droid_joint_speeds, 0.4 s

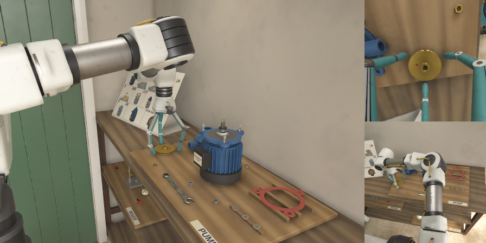R joints 105 -6 -110 85 103 -71 -56, 537 198 23, 0 0 -100, -79 61 0, 95, tips 0 -54 200, 46 27 199, -47 27 200. Torso joints 300. Camera 176 -742 460, 40 86 -31, 91 -42 1

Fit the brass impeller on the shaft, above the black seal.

[0.00, 0.00, 0.00, 0.00, 0.00, 0.00, 0.00, 0.54, 0.000, 0.020, 0.000, -0.016, -0.012, 0.000, 0.018, -0.012, 0.000, 0.000]
